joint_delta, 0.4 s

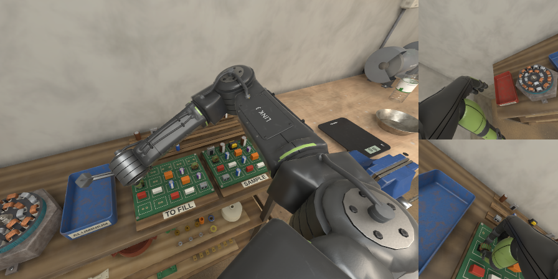R joints 93 29 -114 110 47 -79 114, 494 -110 32, 2 2 -100, 93 -36 1, 1, tips 15 34 124, 17 55 125, 7 45 63, -10 43 56, -22 42 51. L joints -10 118 27 104 104 -63 28, 461 372 329, 0 0 -100, -100 0 0, 96, tips 15 12 123, 21 -106 124, 4 -106 125, -13 -107 122, -28 -104 102. Torso joints 435. Base. Head -42 43. Camera 84 -53 547, 54 -48 -69, -66 -75 0

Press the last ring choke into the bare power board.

R482496493489481510502499t506534484i507466480m500500499r500500500l501500500 L494504502496502503499500 B500500500
